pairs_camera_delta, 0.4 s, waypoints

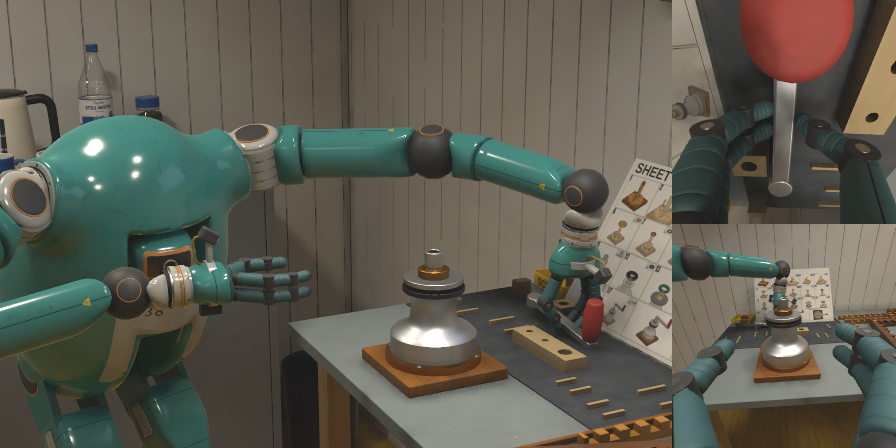R -69 72 1526, 94 -10 33, 35 23 -91, 95, tips 0 -57 146, 12 56 146, -12 55 146. L 387 162 1774, -4 91 40, -92 12 -37, 18, tips 0 18 146, 12 -17 147, -12 -17 147. Base. Camera 659, -2 -96 -26

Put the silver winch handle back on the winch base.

R: position x=+0 y=+0 z=+0 grip=+1 thumb thumb_x=+0 thumb_y=+0 thumb_z=+0 index index_x=+0 index_y=+0 index_z=+0 middle middle_x=+0 middle_y=+1 middle_z=+0 | L: position x=+0 y=+0 z=+0 grip=-18 thumb thumb_x=+0 thumb_y=-28 thumb_z=-15 index index_x=+0 index_y=+24 index_z=-11 middle middle_x=+0 middle_y=+22 middle_z=-9 | base forward=+0 left=+0 turn_left=+0.0
